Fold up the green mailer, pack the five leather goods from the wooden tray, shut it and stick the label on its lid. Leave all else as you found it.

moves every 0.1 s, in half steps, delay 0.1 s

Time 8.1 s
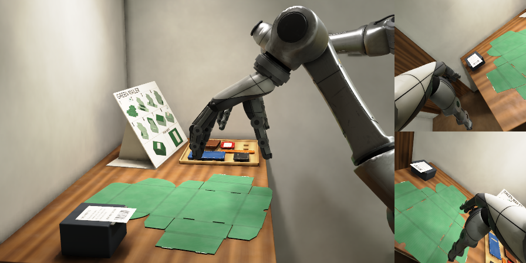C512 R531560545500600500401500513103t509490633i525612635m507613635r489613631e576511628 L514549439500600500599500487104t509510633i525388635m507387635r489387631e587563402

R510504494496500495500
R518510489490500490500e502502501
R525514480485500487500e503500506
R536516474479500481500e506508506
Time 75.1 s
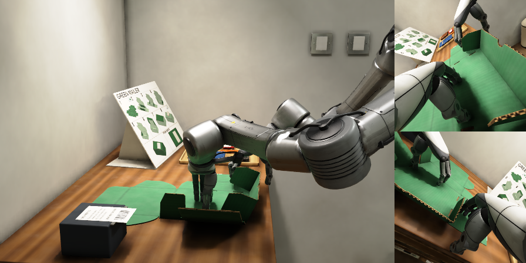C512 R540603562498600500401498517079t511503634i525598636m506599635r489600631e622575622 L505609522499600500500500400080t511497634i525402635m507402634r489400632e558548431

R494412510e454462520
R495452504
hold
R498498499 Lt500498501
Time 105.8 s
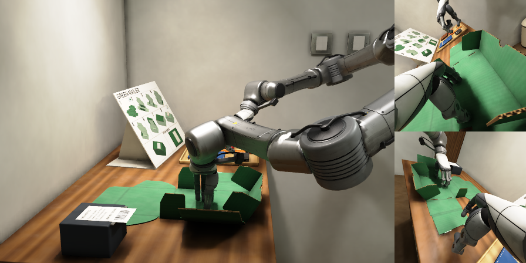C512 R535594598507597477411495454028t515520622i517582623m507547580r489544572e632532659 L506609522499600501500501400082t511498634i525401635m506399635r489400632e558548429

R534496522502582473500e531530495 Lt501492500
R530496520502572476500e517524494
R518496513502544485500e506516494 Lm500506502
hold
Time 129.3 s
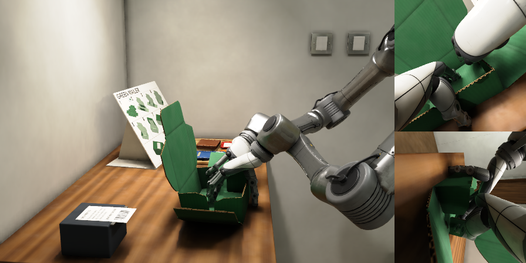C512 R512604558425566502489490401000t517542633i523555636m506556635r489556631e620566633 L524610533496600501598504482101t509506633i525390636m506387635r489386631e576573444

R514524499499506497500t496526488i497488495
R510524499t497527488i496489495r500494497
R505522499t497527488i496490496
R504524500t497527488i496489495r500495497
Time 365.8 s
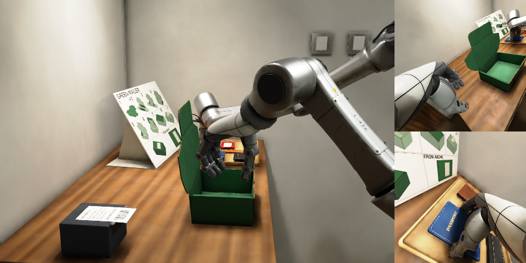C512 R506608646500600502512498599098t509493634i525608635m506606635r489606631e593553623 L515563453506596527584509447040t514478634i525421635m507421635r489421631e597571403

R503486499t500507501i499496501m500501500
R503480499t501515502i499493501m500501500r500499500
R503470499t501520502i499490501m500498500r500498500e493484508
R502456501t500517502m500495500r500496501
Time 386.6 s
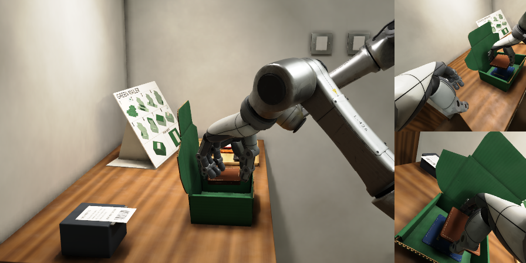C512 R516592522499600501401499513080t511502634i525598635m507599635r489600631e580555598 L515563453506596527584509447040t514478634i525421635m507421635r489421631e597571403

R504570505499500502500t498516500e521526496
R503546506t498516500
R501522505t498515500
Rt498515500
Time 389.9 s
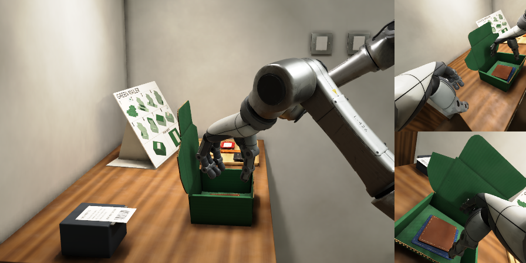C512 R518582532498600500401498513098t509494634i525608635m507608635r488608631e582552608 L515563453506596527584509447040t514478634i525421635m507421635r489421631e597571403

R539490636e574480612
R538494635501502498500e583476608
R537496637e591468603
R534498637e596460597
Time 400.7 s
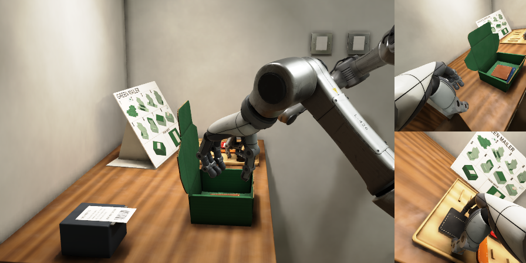C512 R540609640499600500401499517042t512511631i516592633m506547580r489543572e646533661 L515563453506596527584509447040t514478634i525421635m507421635r489421631e597571403

Ri500498498
Ri500495495
R504508498i500495495
Ri500495495
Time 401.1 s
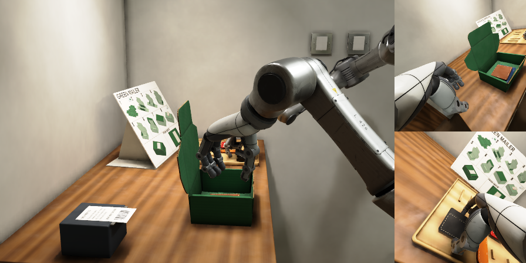C512 R539609640499600500401499517040t512510631i516588629m506547580r489543572e646533661 L515563453506596527584509447040t514478634i525421635m507421635r489421631e597571403

R504510498i500495495
R501512498t500499500i500496497
Ri500496499
R504512498i500495500
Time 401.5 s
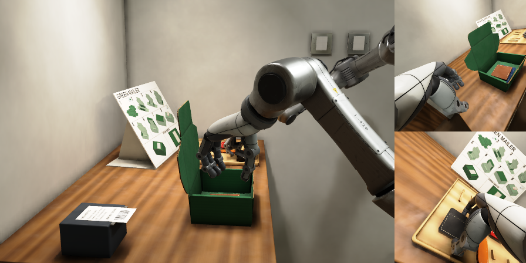C512 R539609640500600500401500516039t512509630i517582624m506547580r489543572e646533661 L515563453506596527584509447040t514478634i525421635m507421635r489421631e597571403

Rt500501501i501495500
Ri501495500
Ri501495500
Ri500495500
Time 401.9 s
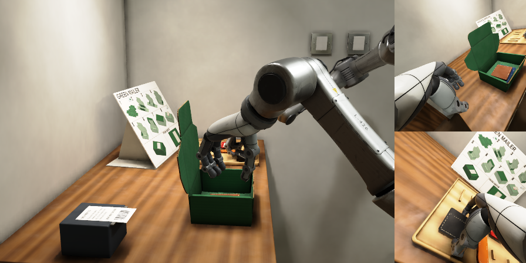C512 R539609640500600500401500516035t512509630i518575624m506547580r489543572e646533661 L515563453506596527584509447040t514478634i525421635m507421635r489421631e597571403

Ri500495500
Ri500495500
Ri501494500
R504508498i501494500
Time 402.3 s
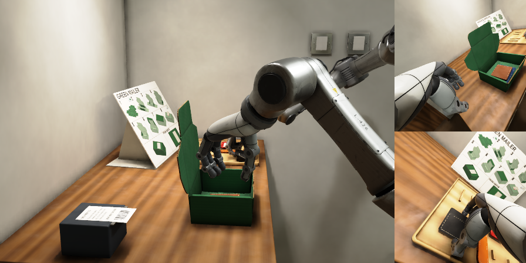C512 R539609640500600500401500516033t512509630i518570624m506547580r489543572e645533661 L515563453506596527584509447040t514478634i525421635m507421635r489421631e597571403

R504504498i501494500
R504496498i500494500
R504484498i500494500
R503466499i500494499
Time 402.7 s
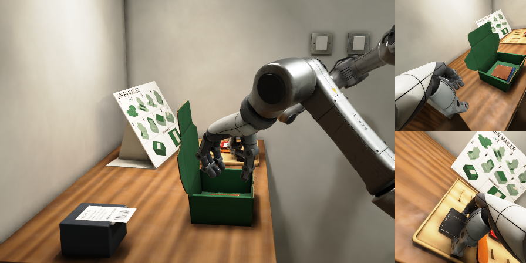C512 R539609640500600500401500517028t512510631i519563624m506547580r489543572e646533661 L515563453506596527584509447040t514478634i525421635m507421635r489421631e597571403

R503450499i501494499
R503438499t501507497i501497499
R501434498t502512494i501496498m500500498r500500498
R501458498t502505493i500498500m501500500r500500499
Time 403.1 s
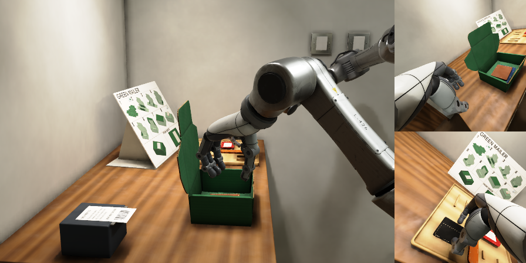C512 R539598640499600500401499517021t513515629i520557624m506547580r489543572e647527663 L515563453506596527584509447040t514478634i525421635m507421635r489421631e597571403

R503484499t501503494m500500501r500500501
Rt501502497r500500501
Rt501504499
Rt501505500
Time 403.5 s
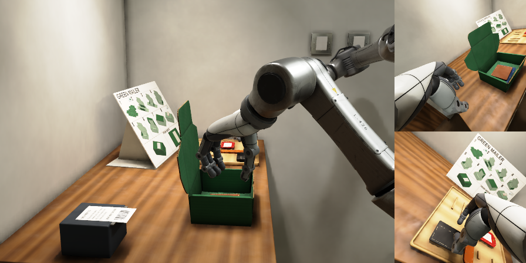C512 R540595640499600500401499517014t515521622i520556624m507547580r489543571e647523664 L515563453506596527584509447040t514478634i525421635m507421635r489421631e597571403

Rt501506500
Rt501506500
Rt501506500
Rt501505500
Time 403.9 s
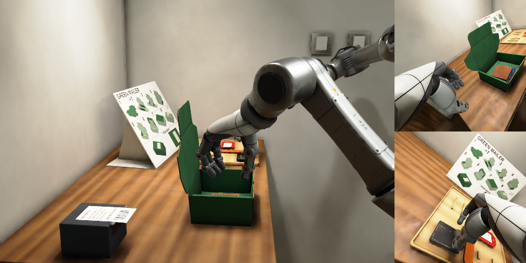C512 R540595640499600500401499517007t516528622i520556624m507547580r489543571e647523664 L515563453506596527584509447040t514478634i525421635m507421635r489421631e597571403

Rt501505500
Rt501505500
Rt501505500
Rt501505500
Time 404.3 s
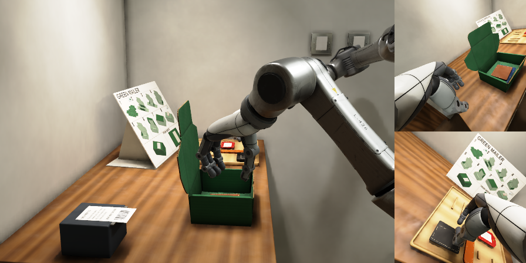C512 R540595640499600500401499517001t517534622i520556624m507547580r489543571e647523664 L515563453506596527584509447040t514478634i525421635m507421635r489421631e597571403

Ri499507500
R503504499t500499500i499511500
R504510498t499494500i498513500
R505514499t498491500i498512500
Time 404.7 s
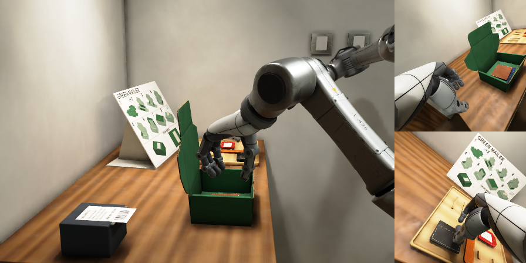C512 R540595640499600500401499517003t517536622i519564624m507547581r489543571e647523664 L515563453506596527584509447040t514478634i525421635m507421635r489421631e597571403

R505514499t498489500i498511500
R507512500t498489500i498510500
R507512500t498489501i499510501
R505512499t498489504i499510504
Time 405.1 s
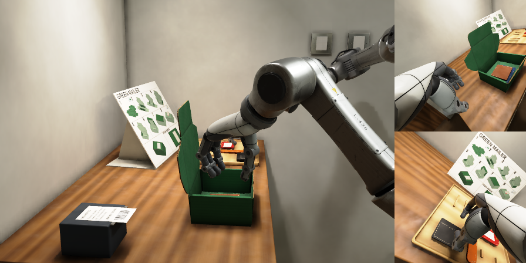C512 R541599640499600500401499517023t515523622i517579624m506547581r489543571e648526664 L515563453506596527584509447040t514478634i525421635m507421635r489421631e597571403

R505512499t498491506i500509506
R505512499t499493504i500505504
R506512497t499496502
R506512497
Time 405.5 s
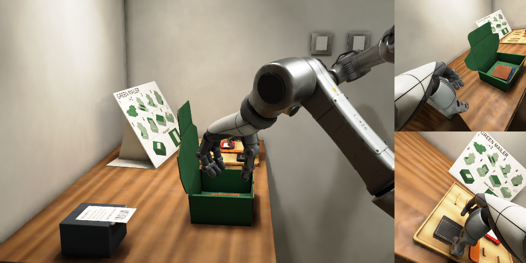C512 R541602640499600500401499517039t513512628i516589630m506547581r489543571e649528663 L515563453506596527584509447040t514478634i525421635m507421635r489421631e597571403

R505512499500498500500t500501500
R505512499
R505514499
R503524499
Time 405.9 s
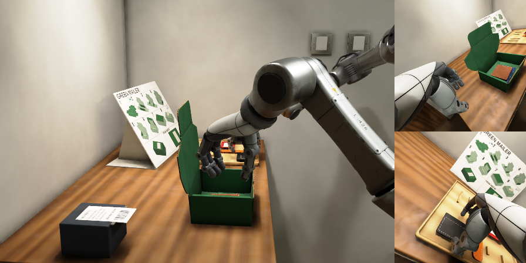C512 R542605640499600500401499516039t513513628i516589630m506547581r489543571e649529663 L515563453506596527584509447040t514478634i525421635m507421635r489421631e597571403

R503530499
R503522499
hold
hold
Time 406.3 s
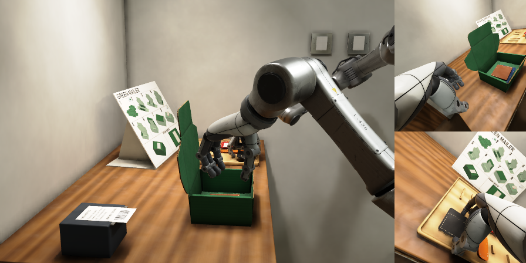C512 R542610640499600500401499516039t513513628i516589630m506547581r489543571e649533662 L515563453506596527584509447040t514478634i525421635m507421635r489421631e597571403

R501500498
Rt500499501i500501501
Rt500498502
R501502498i500501501
R498502499
R496504500
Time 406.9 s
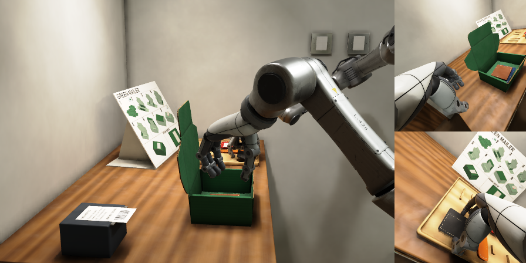C512 R542609640499600500401499516040t513512629i516590631m506547581r489543571e649533662 L515563453506596527584509447040t514478634i525421635m507421635r489421631e597571403

R493504500
R490504501
R490502501e489504498
R490502501t500504500e489504498
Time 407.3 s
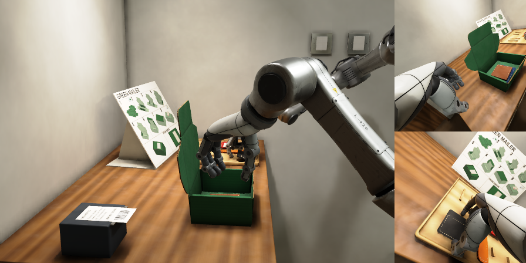C512 R541609640500600500401500516044t512508630i516590631m506547581r489543571e647533661 L515563453506596527584509447040t514478634i525421635m507421635r489421631e597571403

Re495506497
Rt501505500
R503502499
R505502499
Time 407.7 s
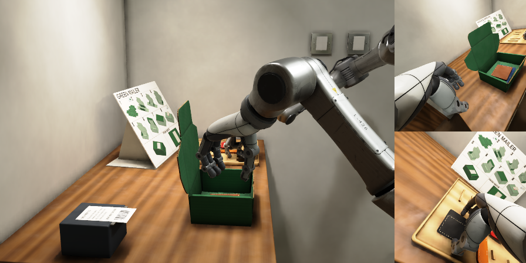C512 R539609640500600500401500516042t512510630i516590631m506547581r489543571e646533661 L515563453506596527584509447040t514478634i525421635m507421635r489421631e597571403

Rt500503499
hold
Rm500500499
R501502498
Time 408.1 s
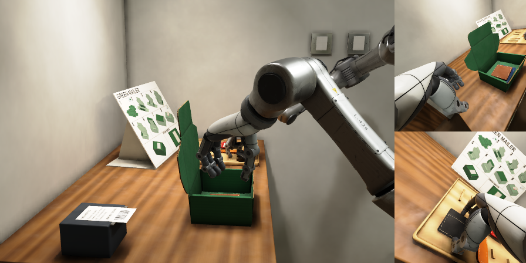C512 R540609640500600500401500516040t513513630i516590631m506547581r489543571e646533661 L515563453506596527584509447040t514478634i525421635m507421635r489421631e597571403

Rt500501499
R504498498
R504492498t500500499
R505486499t500499500
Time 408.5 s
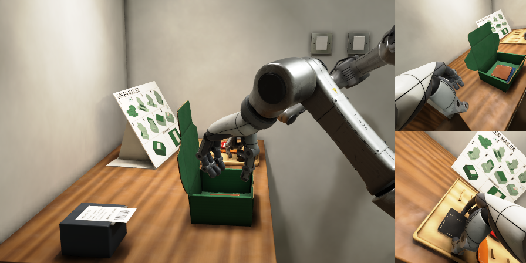C512 R540609640500600500401500516039t513513629i516590631m506547580r489543571e647533661 L515563453506596527584509447040t514478634i525421635m507421635r489421631e597571403

R505480499m500500501
R505474499t500499501
R503468499
R501462498
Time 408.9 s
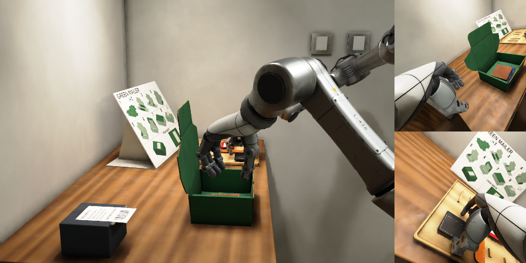C512 R541606640499600500401499516040t513512629i516590631m506547580r489543571e648530662 L515563453506596527584509447040t514478634i525421635m507421635r489421631e597571403

R500464500
R500476500
R501490498
hold
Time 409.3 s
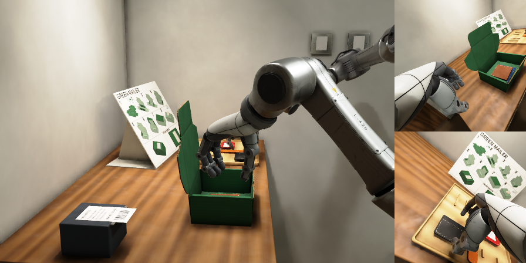C512 R540599640499600500401499516040t513512630i516590631m506547581r489543571e648526664 L515563453506596527584509447040t514478634i525421635m507421635r489421631e597571403

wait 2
Rt499498501i501503502m500500504r500500501
Rt498492503i503508504m499502521r500498514
Rt497486504i505517504m499523544r499508539
Rt497484503i506516502m500558547r498548556
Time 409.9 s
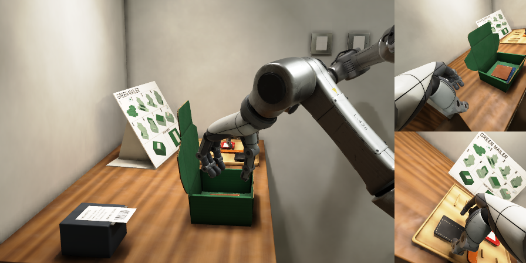C512 R540599640499600500401499516046t512508631i517595633m506546589r489542576e648526664 L515563453506596527584509447040t514478634i525421635m507421635r489421631e597571403

Rt498487500i506508500m501559528r499567542
Ri504504499m501538507r500556515
Rm501515499r501524500
Rm500505500r501509498
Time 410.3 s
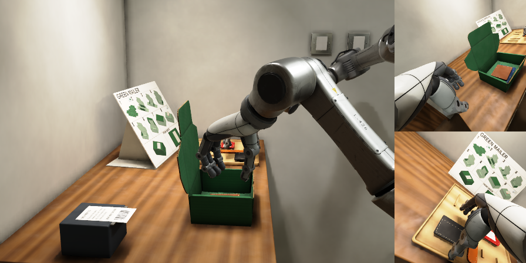C512 R540599640499600500401499516101t509491633i525610635m506607635r488604633e648526664 L515563453506596527584509447040t514478634i525421635m507421635r489421631e597571403

hold
Rt501504501i500496501m500497501r500499500
R503504499t501507501i500492501m500493500r500494500
R504508498501498503500t502510501i500490501m500490500r500491500
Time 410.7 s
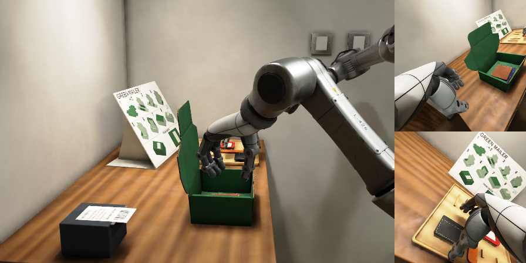C512 R540599640499600500401499516103t509491633i525611635m506612635r489612631e648526664 L515563453506596527584509447040t514478634i525421635m507421635r489421631e597571403

R502510497t502510500i500490500m500489500r500490500
R501510498500498500500t502509500i500490500m500489500r500490500
R504512498500498500500t501509500i500491500m500495500r500490500
R504510498t501503500i500497500m500495500r500495500
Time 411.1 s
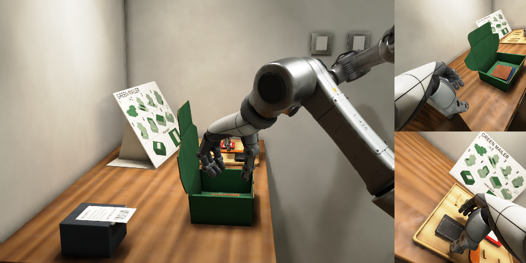C512 R541602640498600500401498515077t511504634i525597636m506598635r489599631e648528663 L515563453506596527584509447040t514478634i525421635m507421635r489421631e597571403

R502510497500498500500t500503500i500498500m500496500r500496500
R501510498m500499500
R501510498501498503500t500506500i499496500m500499500r500499500
R504510498501498503500t500501500i500499500m500499500
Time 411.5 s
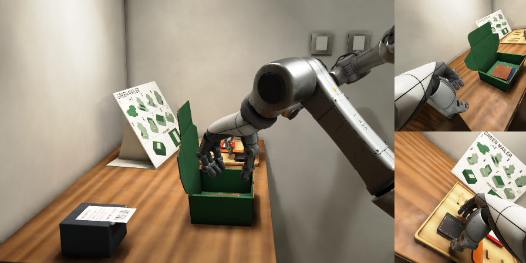C512 R541604640498600500401498513067t512509634i525593636m506593635r489593631e648529663 L515563453506596527584509447040t514478634i525421635m507421635r489421631e597571403

R504516498t500502500i500499500m500498500
R503518499t500498500i500501500m500499500
R501512498
hold
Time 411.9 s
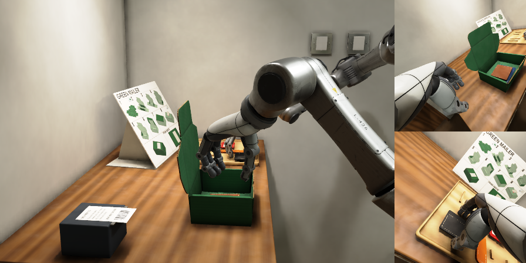C512 R541608640497600500401497512063t512511634i525591636m506592635r489593631e649532662 L515563453506596527584509447040t514478634i525421635m507421635r489421631e597571403

hold
Rt500501500m500498500r500498500
Rt501504500i500497500m500495500r500495500
Rm500495500
Rt501504500i500496500m500495500r500495500
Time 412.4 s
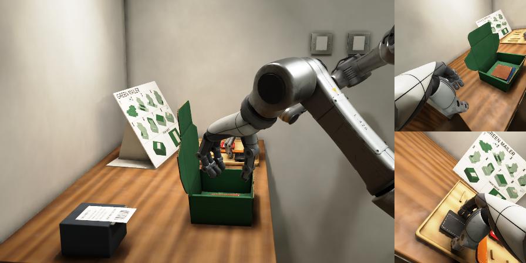C512 R541608640498600500401498512063t512511634i525591636m506590635r489590631e648532662 L515563453506596527584509447040t514478634i525421635m507421635r489421631e597571403

Rt501504500i500496500m500495500r500495500
Rt501505500i500495500m500495500r500495500
Ri500495500m500495500r500495500
Rt500501500i500494500m500500499r500495500
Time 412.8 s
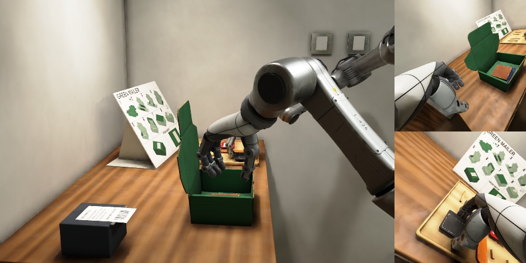C512 R541608640498600500401498512056t512512634i525585636m506584636r489584631e648532662 L515563453506596527584509447040t514478634i525421635m507421635r489421631e597571403

Ri500498500m500501500r499500500
Rt500506500m500498500r500499500
R503500499t501511499i500496499m500496499
Rt501515499i500494499m500495499
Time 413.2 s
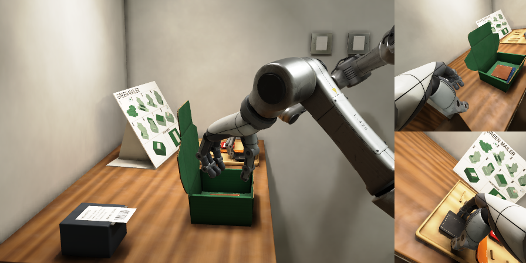C512 R541608640498600500401498512056t512511634i525583636m506583636r489582632e648532662 L515563453506596527584509447040t514478634i525421635m507421635r489421631e597571403

Rt501514499
Rt501514499i499494499r500498499
Rt501514499
Rt501514499
Rt501514499i500494499r500499500
Rt501514499
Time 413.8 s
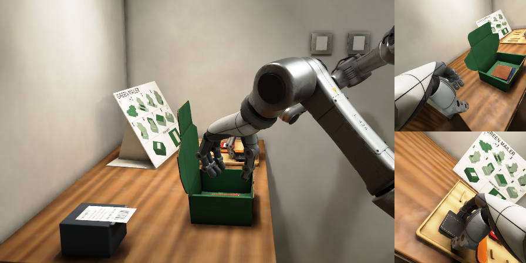C512 R541608640498600500401498512054t512512634i524582635m506582635r489582631e648532662 L515563453506596527584509447040t514478634i525421635m507421635r489421631e597571403

R501496498t501514499
R501492498t501514499
R500484500t501514499m500496499
R503474499t501514499
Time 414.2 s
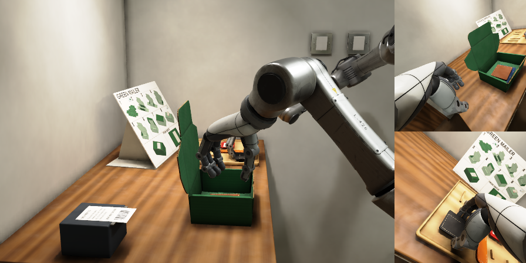C512 R541608639498600500401498512053t512512634i525582635m506582635r489582631e649532662 L515563453506596527584509447040t514478634i525421635m507421635r489421631e597571403

R503460499t501514499
R503450499t501514499
R501440498t501514499e495450513
R501438498t501514499
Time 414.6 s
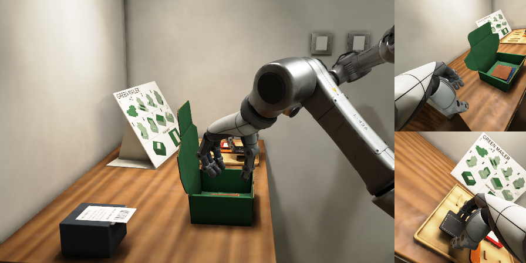C512 R541600640497600500401497512053t512512634i525582635m506582635r489582631e649527664 L515563453506596527584509447040t514478634i525421635m507421635r489421631e597571403

R503458499t501514499
R504484498t501514499
Rt501514499
Rt501514499
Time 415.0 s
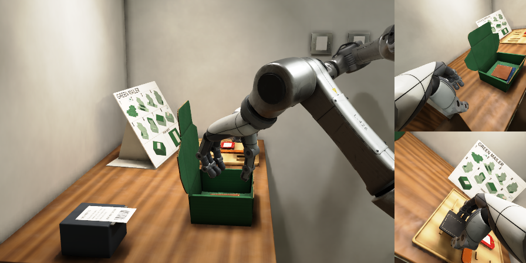C512 R541592640497600500401497512053t512512634i525582635m506582635r489582631e649519665 L515563453506596527584509447040t514478634i525421635m507421635r489421631e597571403

Rt501514499
Rt501514499
R501478491t501514499
R498442476t501514499
R493432448t501514499
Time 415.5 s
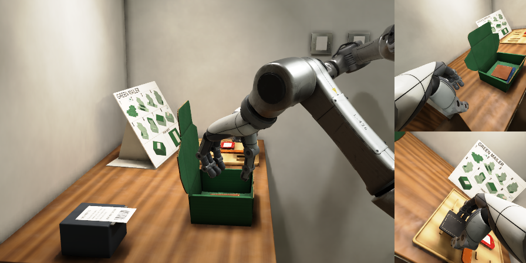C512 R541591639497600500401497512053t512512634i525582635m506582635r489582631e649519666 L515563453506596527584509447040t514478634i525421635m507421635r489421631e597571403

R488454417t501514499
R483480398t501514499
R481492392t501514499
R481494392t501514499
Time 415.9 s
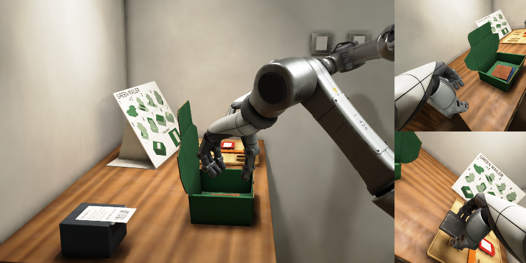C512 R538581623497600500401497513053t512512634i525582635m506582635r489582631e642521664 L515563453506596526584509447040t514478634i525421635m507421635r489421631e597571403

R482494391t501514499e424554468
R484494392t501514499
R483494393t501514499
R483494393t501514499
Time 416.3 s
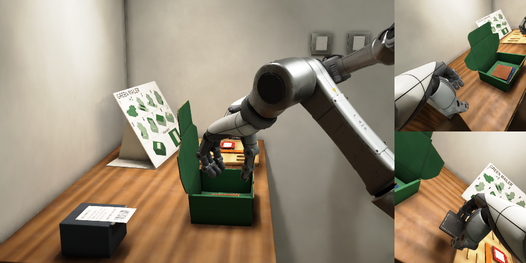C512 R534580600497600501401497513053t512512634i525582635m506582635r489582631e627533657 L515563453506596526584509447040t514478634i525421635m507421635r489421631e597571403

R483494393t501514499
R482496395t501514499
R480498394t501514499e416534429
R479498393t501514499e417526424
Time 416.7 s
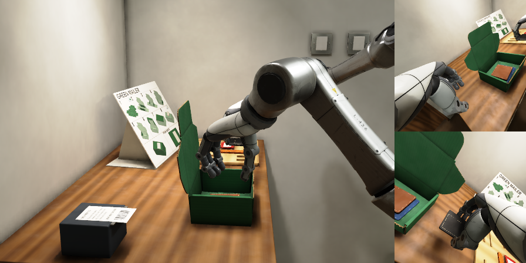C512 R530579577497600500401497513053t512512634i525582635m506582635r489582631e610544645 L515563453506596526584509447040t514478634i525421635m507421635r489421631e597571403

R477500396t501514499
R474502397t501514499
R472502396t501514499
R474504397t501514499e438512411
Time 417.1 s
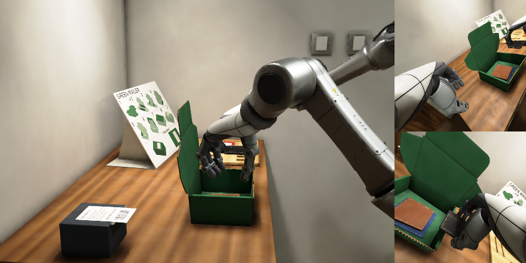C512 R525580555497600500401497513053t512512634i525582635m506582635r489582631e594550627 L515563453506596526584509447040t514478634i525421635m507421635r489421631e597571403

R473508399t501514499e445506411
R475526407t501514499e458512416
R479550424t501514499e477522427
R486572448t501514499e497528450
